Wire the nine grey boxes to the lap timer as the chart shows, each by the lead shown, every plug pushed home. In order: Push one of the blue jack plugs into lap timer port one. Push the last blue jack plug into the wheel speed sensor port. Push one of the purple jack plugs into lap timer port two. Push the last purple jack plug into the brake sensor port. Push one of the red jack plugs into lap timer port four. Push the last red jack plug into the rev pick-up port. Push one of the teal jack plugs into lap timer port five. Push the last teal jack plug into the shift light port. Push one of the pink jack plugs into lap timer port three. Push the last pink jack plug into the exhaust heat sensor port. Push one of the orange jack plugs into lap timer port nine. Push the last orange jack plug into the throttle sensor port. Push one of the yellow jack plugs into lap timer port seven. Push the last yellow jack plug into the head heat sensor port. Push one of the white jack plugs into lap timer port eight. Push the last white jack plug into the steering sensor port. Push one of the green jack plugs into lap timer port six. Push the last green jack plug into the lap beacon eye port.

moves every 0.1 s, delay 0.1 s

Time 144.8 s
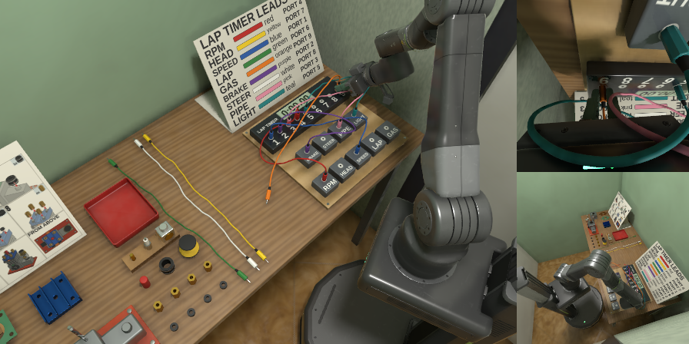C556 R569743496448575541439501421011e597616427

R500500499500500500514
R500500499499500500509
hold
hold
hold
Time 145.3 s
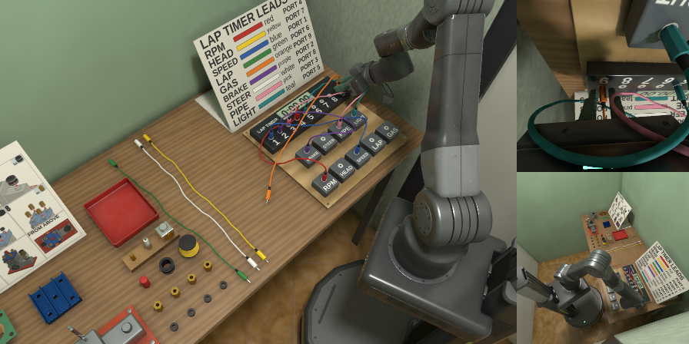C556 R569743496448575540439500421020e597616427

R501496497500500499500
R504491495498500497500
R508485492496500495500
R511479491496500494500
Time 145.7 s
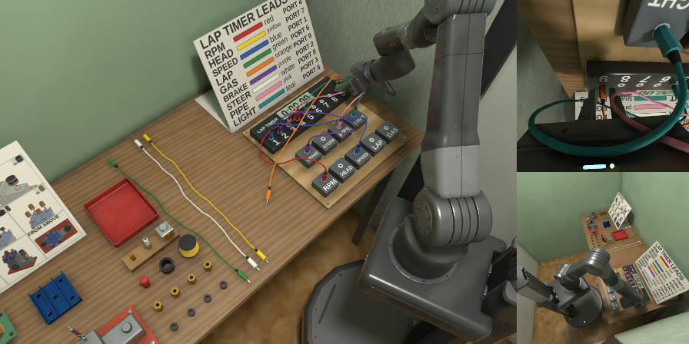C556 R570742495449577539439500421020e597614426

R509471492499500496500
R505462495503500498500
R503452497507501500500
R502443497508502502500
